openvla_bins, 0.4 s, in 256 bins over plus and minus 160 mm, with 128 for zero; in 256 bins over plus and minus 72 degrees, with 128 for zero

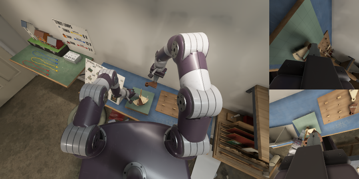R 152 -74 817, 1 49 87, 86 44 -25, 4. L 24 51 1015, 70 12 70, 63 -57 -53, 0. Base. Camera 1007, 0 -50 -87

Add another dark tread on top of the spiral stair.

119 138 139 128 131 132 0 128 128 128 128 128 128 0 128 128 128
